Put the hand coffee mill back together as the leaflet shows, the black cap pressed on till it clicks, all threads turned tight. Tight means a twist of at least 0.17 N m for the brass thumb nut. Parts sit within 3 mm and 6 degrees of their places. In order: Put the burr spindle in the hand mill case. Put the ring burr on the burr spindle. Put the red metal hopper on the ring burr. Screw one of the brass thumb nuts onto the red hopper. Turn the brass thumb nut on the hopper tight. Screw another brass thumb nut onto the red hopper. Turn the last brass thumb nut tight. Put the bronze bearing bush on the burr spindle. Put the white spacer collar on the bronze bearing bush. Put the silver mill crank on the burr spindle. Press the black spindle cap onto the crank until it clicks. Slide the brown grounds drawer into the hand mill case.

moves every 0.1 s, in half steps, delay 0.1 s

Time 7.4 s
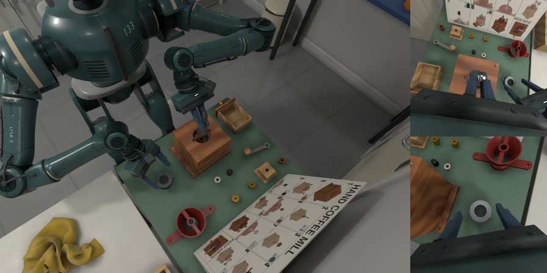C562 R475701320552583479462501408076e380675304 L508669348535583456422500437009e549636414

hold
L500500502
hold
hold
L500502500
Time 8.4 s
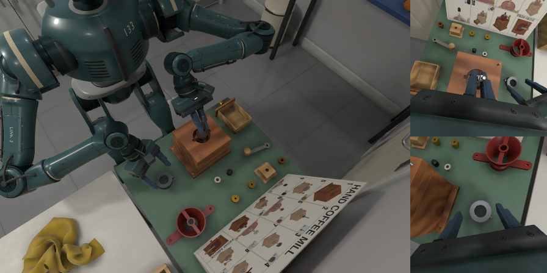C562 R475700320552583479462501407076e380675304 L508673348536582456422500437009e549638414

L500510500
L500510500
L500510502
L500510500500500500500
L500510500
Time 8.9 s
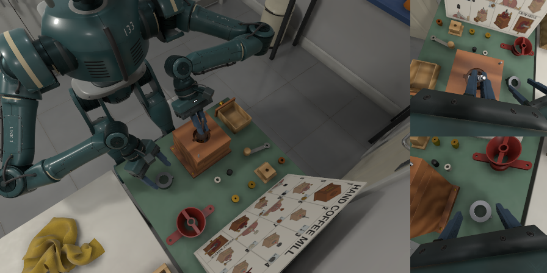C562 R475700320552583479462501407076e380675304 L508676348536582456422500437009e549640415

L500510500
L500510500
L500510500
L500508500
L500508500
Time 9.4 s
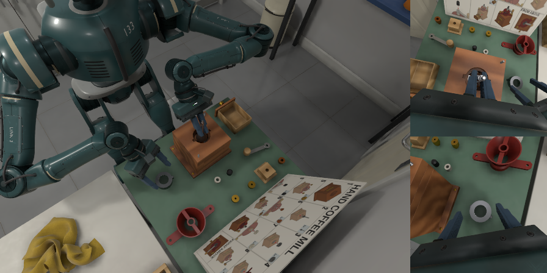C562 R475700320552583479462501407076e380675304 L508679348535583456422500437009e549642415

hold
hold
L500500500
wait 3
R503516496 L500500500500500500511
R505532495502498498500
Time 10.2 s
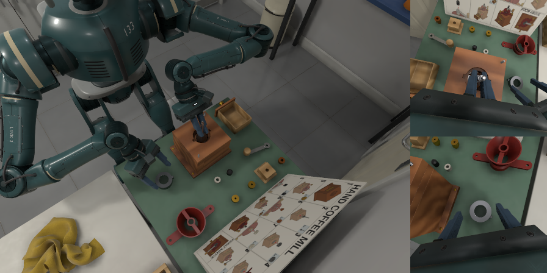C562 R475700320552583479462501407076e380675304 L508679348536582456422500437010e549642415

R507536495
R507530497
R504518499
hold
hold
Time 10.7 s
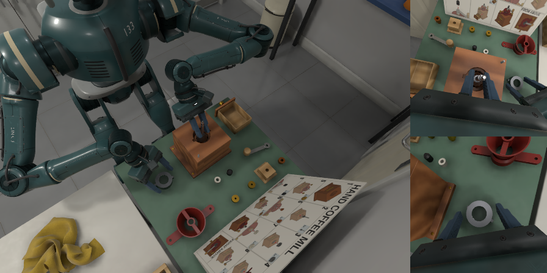C562 R477708319553583481463502407076e379678306 L508679348536582456422500437020e549642415

R500500500500500500460
R500500500500500500460
R500500500500500500460
R500500500500500500460
R500500500500500500460
R500500500500500500490
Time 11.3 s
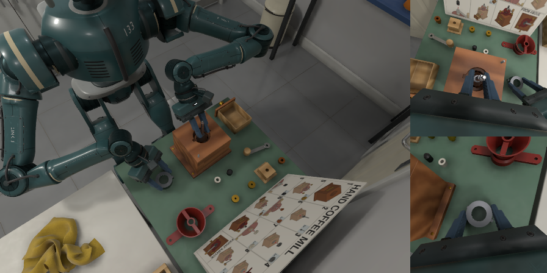C562 R477708319553583481463502407056e379678306 L508679348536582456422500437020e549642415

R500500500500500500490
R500500500500500500490
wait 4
L492484509
L484468519
L479454525e501466494
Re500498500 L481448525500500500522e499444496
L489446514e498434500
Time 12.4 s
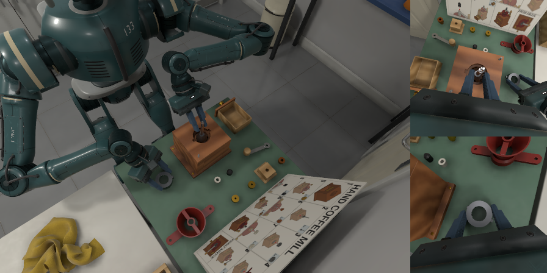C562 R477708319553583481463502407055e379678306 L505673352535582456422500437020e549638414

R500496500 L502446502e495436505
R502478500 L520446491e501454518
R506454503 L537452486502498500500
R516426511500496500500 L557472488
R527404517498494500500 L573494489
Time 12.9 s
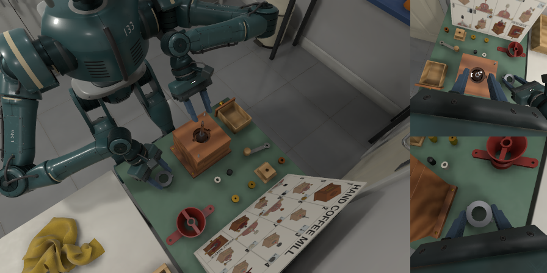C562 R477703319553583481463502407055e380676305 L507659352536583456423500436042e549625417

R536392527498494500500 L591522492
R539386533500492500500 L603544494
R540386540500492500500 L604558497500498500500
R540388546500490500500 L600564498
R547396555500490500500e589426504 L591564500
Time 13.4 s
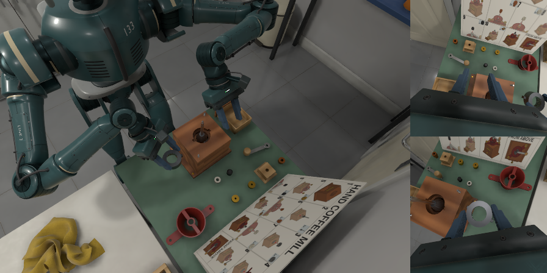C562 R486675326554583484469501405055e401664301 L532666349536583457423500436042e553632434

R553406565500490498500e584410509 L579558500
R560430572500490498500e583426523 L559542501
R562454572500490500500e574438530 L539526499
R556482561498492500500e556452528 L520512500
R543504544498496498500e536478523
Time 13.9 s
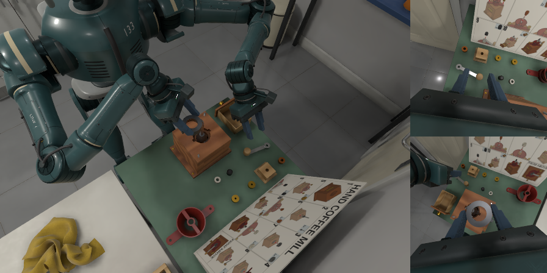C562 R501654344554583489479501402055e424644305 L551679349536583457424500436042e553638444

R522528522500498498500e511508508 L498500500
R507544507
R500554500
R498560500
R500562500
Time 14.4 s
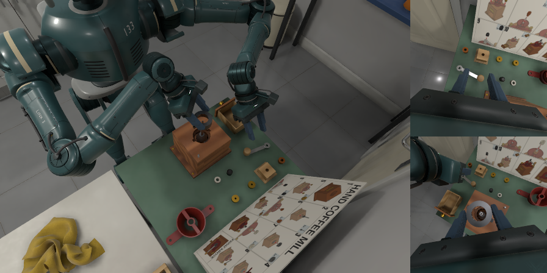C562 R507662350555583490481501402055e428645308 L552679349536583457424500436042e553638444

R500562500500498500500
R498552500
R498540500
R498522500
hold
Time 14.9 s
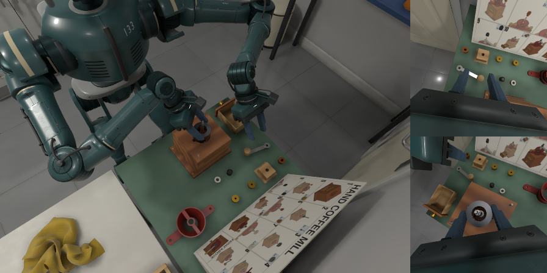C562 R507677350555583491482501402055e424654308 L552679349536583457424500436042e553638444

hold
R500498500
hold
R500502500
R500506498
R500510498
R500510500
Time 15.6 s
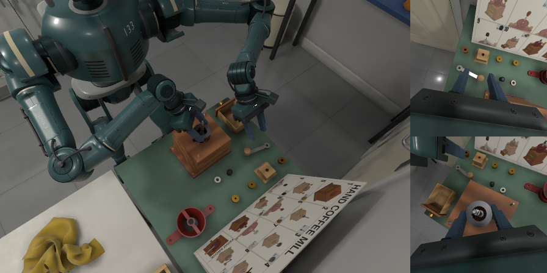C562 R507679350555583491482501402055e424655308 L552679349536583457424500436042e553638444

R500508500
R500508500
R500508500
R498508502
R498508502
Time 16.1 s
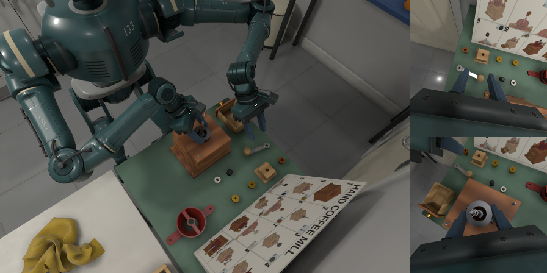C562 R507681350555583491481501402055e423656308 L552679349536583457424500436042e553638444

R500506500
R500504500
hold
R500504500498500500500
hold
hold
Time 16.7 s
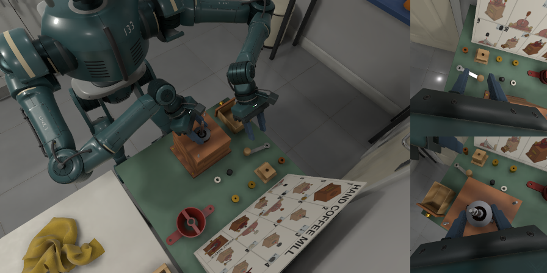C562 R507682350556583491482502402055e423657308 L552679349536583457424500436042e553638444

R500500500500500500500
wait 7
R500498500500500500511
R500500500
hold
hold
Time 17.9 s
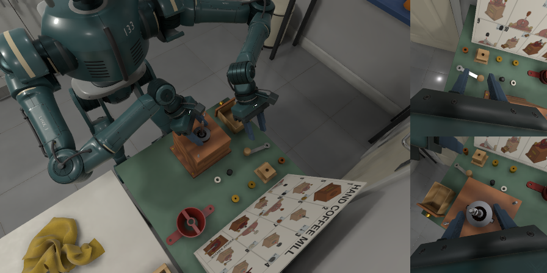C562 R507682350556582491482502402066e423657308 L552679349536583457424500436042e553638444

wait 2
R487484502
R477466504
R471454505
R467450502500502500540
R468462488500504500540
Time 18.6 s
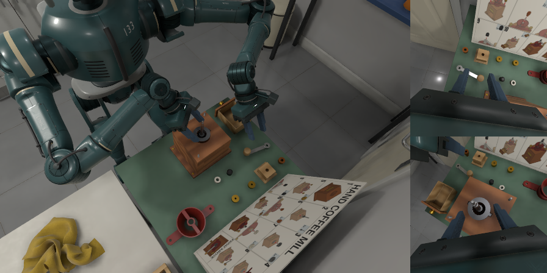C562 R503676351556582491482501402066e422654306 L552679349536583457424500436042e553638444

R472480466500508500540
R471498434500512500535
R470512409500516500500
R473524391500524500500
R481528381500530498500
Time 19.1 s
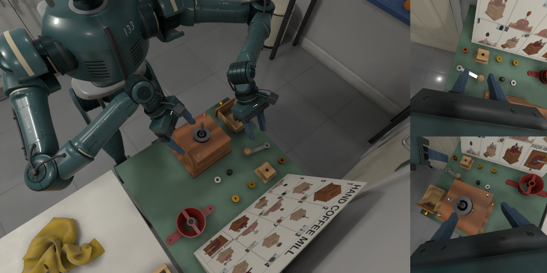C562 R494672338555582485473501404102e411653301 L552679349536583457424500436042e553638444

R494536379498534498500
R505544381498536498500
R518552387498538498500
R528556393498536500500
R527558405498530500500
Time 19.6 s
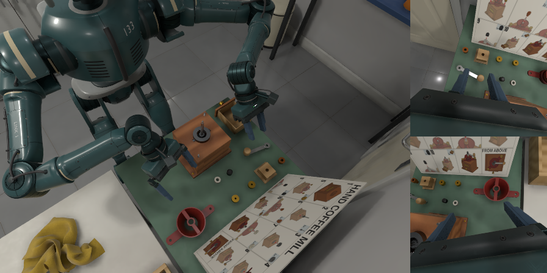C562 R494683306549581469444502417110e399657298 L552679349536583457424500436042e553638444

R523554419498524498500
R517540440498516498500
R509526461498508500500
R505512483
hold
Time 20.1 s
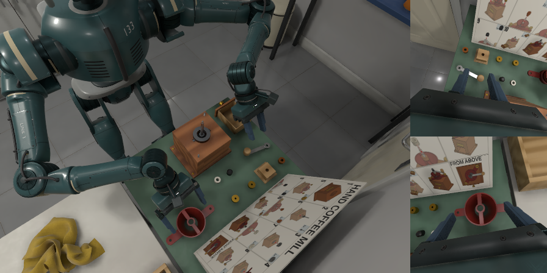C562 R499695285542581459429502430110e402661300 L552679349536583457424500435042e553638444

hold
hold
R500500500
R500504500
R505520497500502498500
R510536492
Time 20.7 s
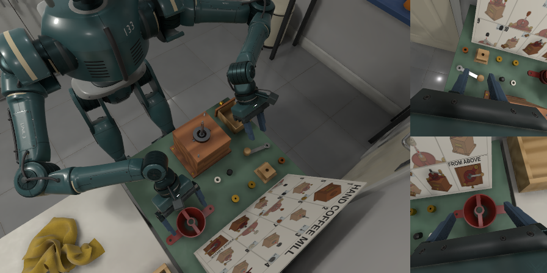C562 R499696285543580459429502430110e402661300 L552679349536583457424500436042e553638444

R510542492
R508538491
R503522494
hold
hold
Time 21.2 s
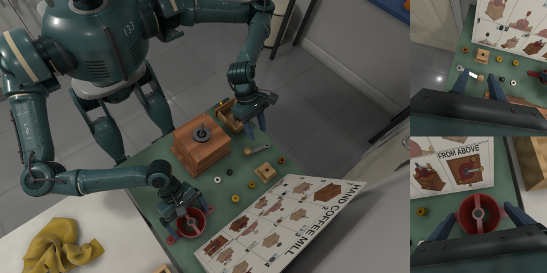C562 R501704283543580458428502431110e404665302 L552679349536583457424500436042e553638444

R500500500500500500460
R500500500500500500460
R500500500500500500460
R500500502500500500460
R500500500500500500460
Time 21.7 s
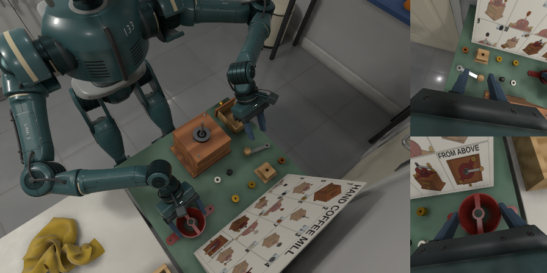C562 R501704283543580458428502431088e403665302 L552679349536583457424500436042e553638444

R500500500500500500490
R500500500500500500490
R500500500500500500490
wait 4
R502480502500498500500
R503456509500496500500
R506430525500492500500
R506416544500486500500
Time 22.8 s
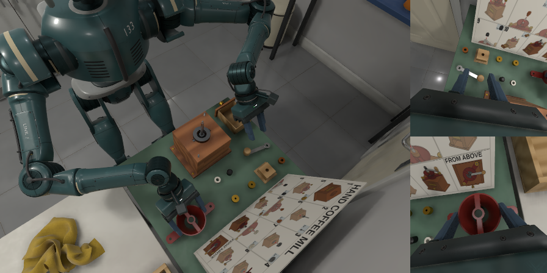C562 R501698284544580460430502429088e404663301 L552679349536583457424500436042e553638444

R511406563500482500500
R513402575500480500500
R515402584500478500500
R517404586500476498500
R516408590500474498500
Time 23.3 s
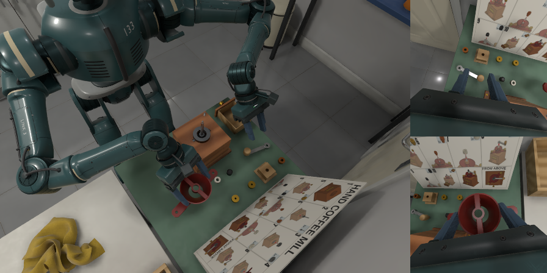C562 R504673303550580468444502417088e408654300 L552679349536583457424500435042e553638444

R515414596500472500500
R514422604500468500500
R513430608500464500500
R506448613498462500500
R502466612498460500500
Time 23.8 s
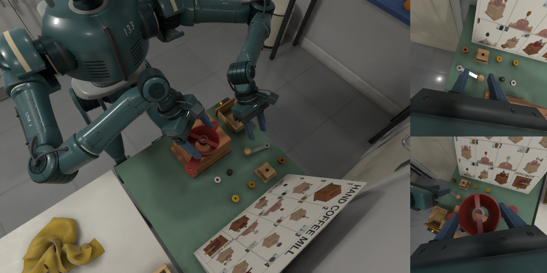C562 R508652331557580484471502404088e420643303 L552679349536583457424500435042e553638444

R497486595500462498500
R494506568502468498500
R496528536500480500500
R497540514500492500500
R500544502
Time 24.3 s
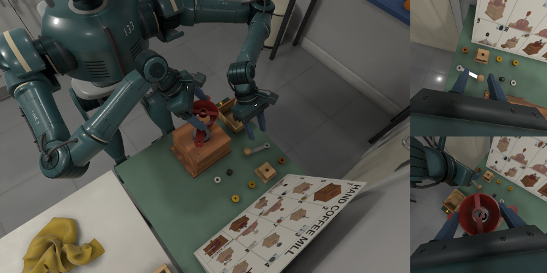C562 R507654350560580499498501400088e425643306 L552679349536583457424500436042e553638444

R498538500
R498522500
hold
hold
R500500500
R500504500
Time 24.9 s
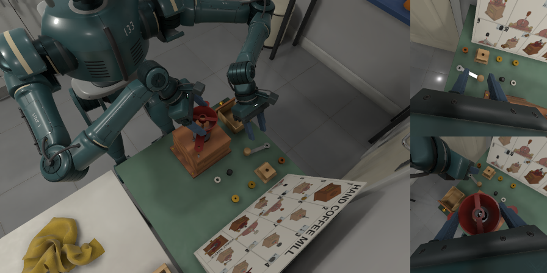C562 R507660350560580500498501400088e423647306 L552679349536583457424500436042e553638444

R500508500
R500508500
R500510500
R498510500
R498510500
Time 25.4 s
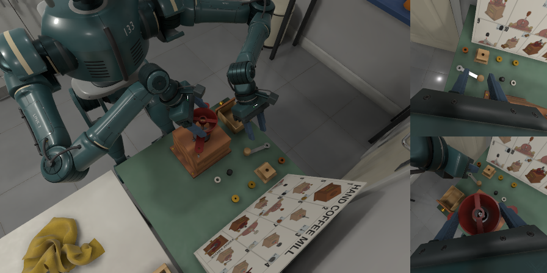C562 R507663350560580500498501400088e423649306 L552679349536583457424500436042e553638444

R500508500
R500508500
R500510500
R500510500
R500510500
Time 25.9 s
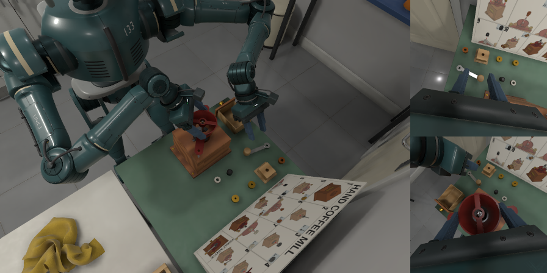C562 R507666350560580500498501400088e422651306 L552679349536583457424500436042e553638444

R498508500
R498508500
R500510500
R500510502
R500510502
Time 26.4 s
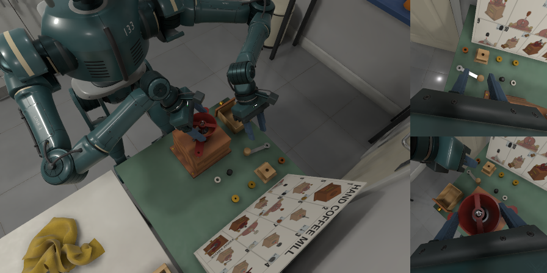C562 R507669350560580500498501400088e421652306 L552679349536583457424500436042e553638444

R500510500
R500510500
R498508500
R498508500
R500510500
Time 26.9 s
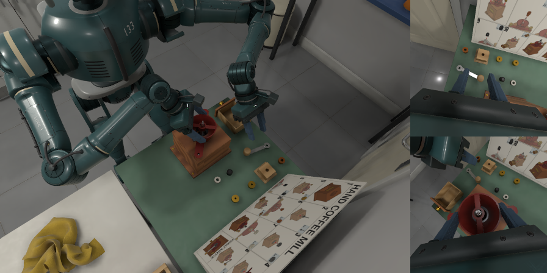C562 R507672350560580500498501400088e421654306 L552679349536583457424500436042e553638444

R500510500
R500510500
R500508500
R500508500
R498508500
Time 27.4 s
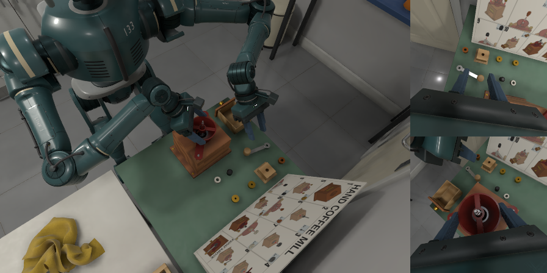C562 R507675350560580500498501400088e420656306 L552679349536583457424500436042e553638444

R498504500
hold
hold
R500504500498498502511
hold
hold
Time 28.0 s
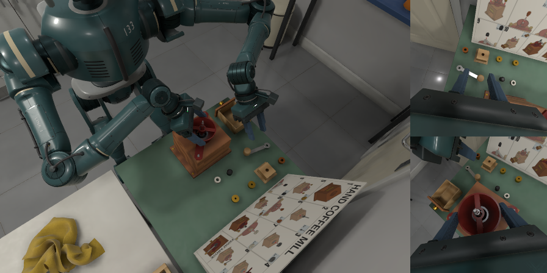C562 R507676350560580500499501400095e420656306 L552679349536583457424500436042e553638444

hold
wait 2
R486482499 L495508485503492505500
R474462499 L490518466508484510500
R466450498500502498500 L482532444516474515500
R462450497500504500460 L479540427519466520500
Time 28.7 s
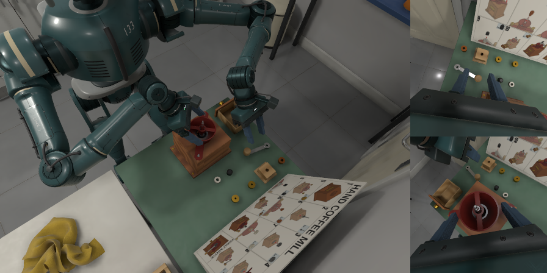C562 R504672350560580500499501400099e419654305 L551681345535585462427499431042e553638438

R461464479502508500460 L473546416518460524500
R463482459502514500460 L469548411517456528500
R459498434500522502460 L467548411517456530500
R455510413500526502463 L469546413513458529500
R453518400500528502500 L472542420509460528500
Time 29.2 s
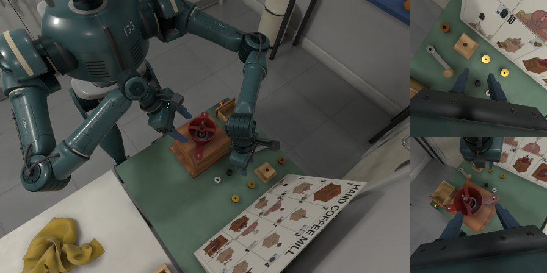C562 R493665342559580493487501401068e410651300 L543693323522597489458500409042e543643402

R452524396500530502500 L475536426506464525500
R453528392502534500500 L478526441502472521500
R451532387502536500500 L483520458501480516500
R452532384500540502500 L492512474500488510500
R452530384500540502500
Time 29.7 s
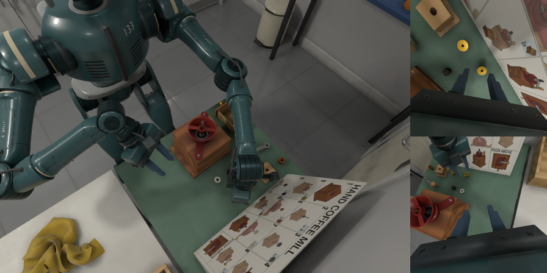C562 R480671313554581477459502409040e388655296 L536702305501600500487500401042e524646379

R451528389500538502500
R454524398500536502500 L502500500
R464520420502528502500
R474512444500522500500
R485506469500514500500
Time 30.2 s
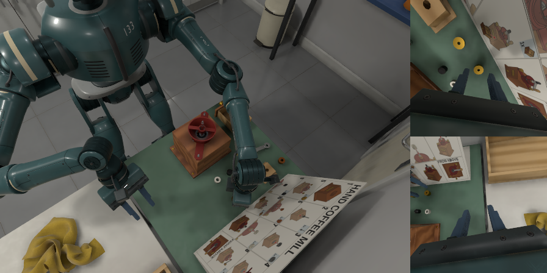C562 R468678285542582462431502428040e374656296 L536703304500600499489499401042e522646378

R494502489
hold
hold
hold
L500502500500498500500
L500516500
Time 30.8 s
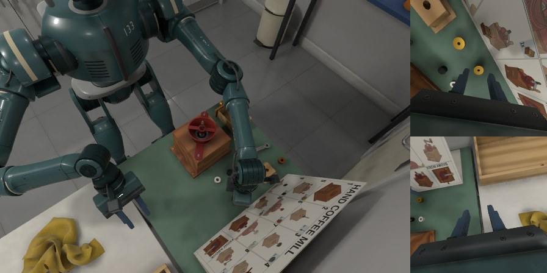C562 R466679281540582459427502432040e373656297 L536703304500600499489499401042e522646378

L498532500
L498536500
L500532500
L500520500
L500506500
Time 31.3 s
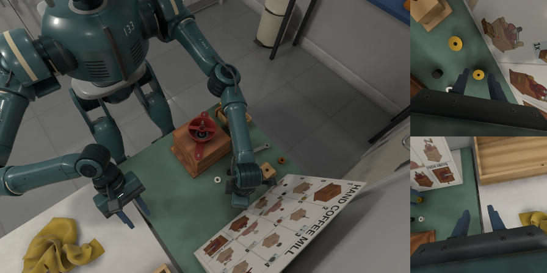C562 R466679281540582459427502432040e373656297 L536710304500600500490499401042e521649377

hold
L500498500500500500460
L500500500500500500460
L500500500500500500462
hold
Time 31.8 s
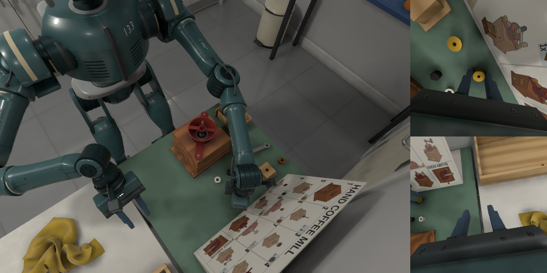C562 R466679281540582459427502432040e373656297 L536711304500600500490500401025e521649377

hold
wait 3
L500478502500498500500
L495454503500496500500
R500500500 L481432517500486500500
L463420534500476500500
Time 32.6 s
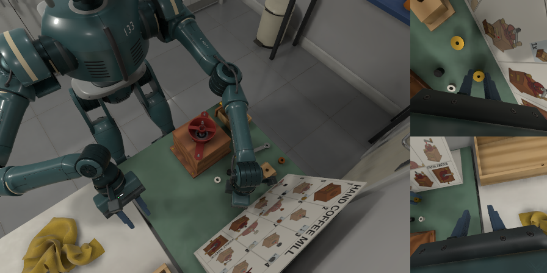C562 R466679281540582459427502432040e373656297 L535706304500600499491499400024e523647378

L449414548500468500500
L435418557502460502500
L426422562502456502500
L422428561502458500500
L423440555502464500500e518462522
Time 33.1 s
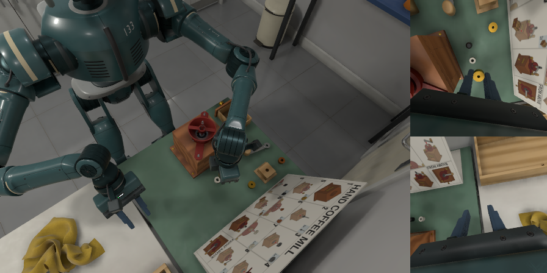C562 R466679281540582459427502432040e373656297 L521684317500600499522499403024e536642390

L428454550502472502500e515452517
Re500498500 L446472539502478502500e510460512
L463490526502484502500e503480505
L481510513e502500502
L493522503e502508502
